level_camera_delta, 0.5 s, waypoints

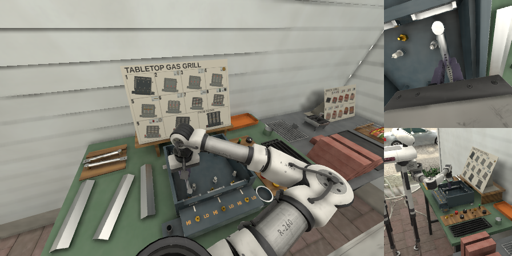R -31 495 308, 0 100 0, -95 0 -31, 17. Base. Head -19 38. Camera 1441, 0 62 79, 100 0 0

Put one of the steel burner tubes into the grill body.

R501517499499500499483 B500500500
